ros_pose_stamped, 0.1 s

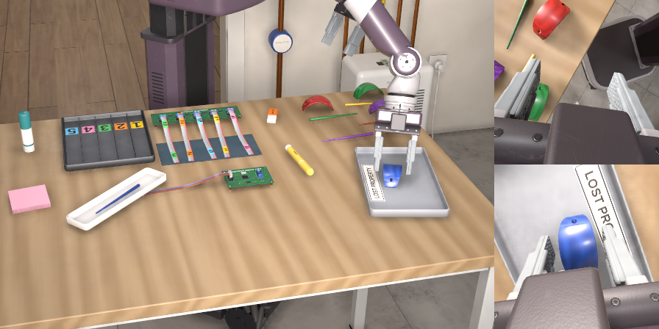R 625 -363 34, 13 -45 -88, -96 -29 1, 56. L 343 -9 136, -24 -44 -87, -88 47 0, 78. Camera 1037 -1776 879, -41 76 -50, 88 48 1
right_pose: {position: {x: 0.6248, y: -0.3627, z: 0.0342}, orientation: {x: 0.781, y: -0.577, z: 0.191, w: 0.145}}
right_gripper: {position: 0.0563}
left_pose: {position: {x: 0.3430, y: -0.0091, z: 0.1356}, orientation: {x: 0.495, y: -0.830, z: 0.133, w: 0.221}}
left_gripper: {position: 0.0783}

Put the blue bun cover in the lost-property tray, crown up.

right_pose: {position: {x: 0.6232, y: -0.3620, z: 0.0570}, orientation: {x: 0.781, y: -0.577, z: 0.190, w: 0.146}}
left_pose: {position: {x: 0.3429, y: -0.0089, z: 0.1356}, orientation: {x: 0.496, y: -0.829, z: 0.133, w: 0.221}}
